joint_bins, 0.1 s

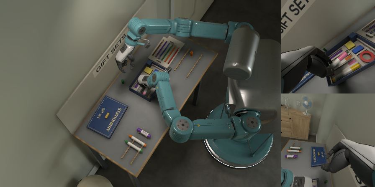R joints 109 5 -42 49 70 -87 15, 672 -17 278, -16 30 -94, 87 50 1, 12, tips 15 28 124, 15 66 126, 6 44 74. L joints 116 14 -100 90 73 -64 61, 588 -21 76, -8 2 -100, -92 38 8, 10, tips 15 -35 124, 24 -60 125, 6 -59 126. Torso joints 163. Base. Camera 454 780 1799, 9 -40 -91, -100 -7 -7

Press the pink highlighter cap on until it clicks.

128 128 128 127 128 128 128 31 128 128 128 128 128 128 128 128 128 129 123 127 125 128 126 120 0 128 128 128 128 128 128 128 128 128 128 128 128 128
